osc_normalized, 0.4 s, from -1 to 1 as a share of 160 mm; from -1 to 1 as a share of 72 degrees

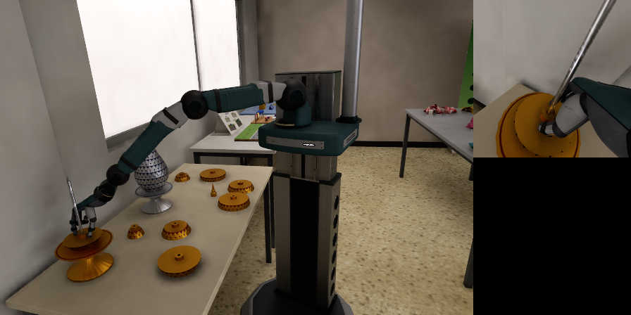R 627 -526 144, 36 10 -93, 33 -94 3, 25, tips 14 19 125, 15 75 126, 7 44 66. Base. Camera 1049 441 677, -78 -55 -31, -56 83 -6

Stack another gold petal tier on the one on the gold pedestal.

[0.000, 0.000, 0.000, 0.000, 0.000, 0.000, 0.39, 0.002, 0.019, -0.001, 0.000, -0.014, 0.000, -0.004, -0.004, 0.024, 0.000, 0.000, 0.000]
